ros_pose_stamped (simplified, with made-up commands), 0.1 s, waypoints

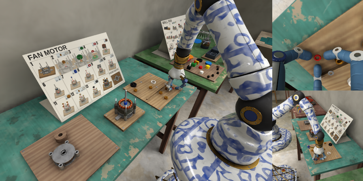R 462 -222 1, 0 0 -100, 81 58 0, 28, tips 0 -22 132, 19 11 133, -19 11 133. Base. Camera 65 449 542, 58 -54 -62, -63 -77 8
pose: {position: {x: 0.4619, y: -0.2216, z: 0.0006}, orientation: {x: 0.456, y: 0.890, z: -0.002, w: 0.001}}
gripper: {position: 0.0282}
thumb: {thumb_x: 0.0000, thumb_y: -0.0216, thumb_z: 0.1322}
index: {index_x: 0.0194, index_y: 0.0111, index_z: 0.1327}
middle: {middle_x: -0.0194, middle_y: 0.0112, middle_z: 0.1328}
base: {forward: 0.0000, left: 0.0000, turn_left: 0.000}

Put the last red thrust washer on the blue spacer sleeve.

pose: {position: {x: 0.4618, y: -0.2215, z: -0.0013}, orientation: {x: 0.453, y: 0.892, z: 0.000, w: 0.000}}
gripper: {position: 0.0286}
thumb: {thumb_x: 0.0000, thumb_y: -0.0215, thumb_z: 0.1322}
index: {index_x: 0.0196, index_y: 0.0110, index_z: 0.1328}
middle: {middle_x: -0.0193, middle_y: 0.0112, middle_z: 0.1329}
base: {forward: -0.0006, left: 0.0001, turn_left: 0.000}
